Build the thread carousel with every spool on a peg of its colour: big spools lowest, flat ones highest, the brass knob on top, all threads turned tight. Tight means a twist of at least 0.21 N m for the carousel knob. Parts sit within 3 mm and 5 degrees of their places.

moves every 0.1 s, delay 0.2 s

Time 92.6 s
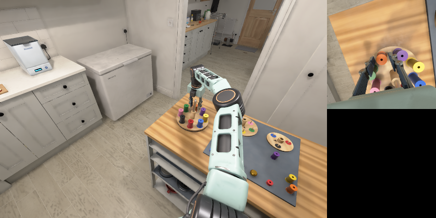C541 R552659444511599513578500438048e555580348

R502479499
R505471497
R514471494500499500500
R526479489
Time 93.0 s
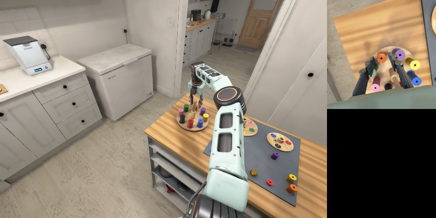C541 R553651443511599513578500438048e556576347

R537488483500498500500
R543495480500498500500
R545500479500497500497
R545502480500496501500
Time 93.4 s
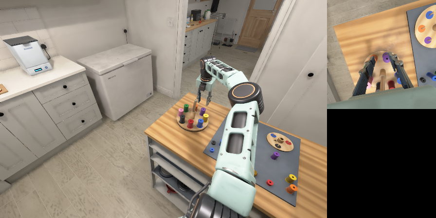C541 R568645436511598514580500440048e568569339

R546503479499496501500
R546503479499496500500
R546503479500496500500
R546502479500497500500
